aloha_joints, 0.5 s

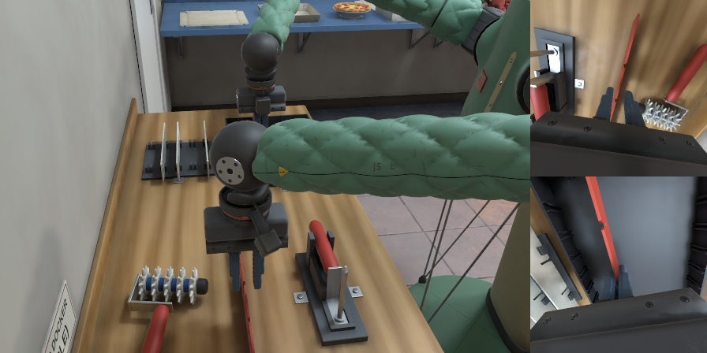R joints 111 20 -111 104 -74 72 -23, 702 73 914, 0 0 -100, -98 -20 0, 2. L joints -32 111 25 102 106 -78 -59, 694 606 942, 0 0 -100, 98 18 0, 20. Torso joints 541. Camera 644 1130 1436, 4 -86 -52, -100 -5 1
[-0.563, 1.941, 0.443, 1.779, 1.843, -1.353, -1.024, 0.18, 1.943, 0.348, -1.939, 1.822, -1.283, 1.261, -0.403, 0.02, 0.541]

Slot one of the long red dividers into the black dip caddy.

[-0.565, 1.942, 0.443, 1.777, 1.844, -1.352, -1.025, 0.18, 1.905, 0.344, -1.959, 1.824, -1.327, 1.230, -0.393, 0.00, 0.541]
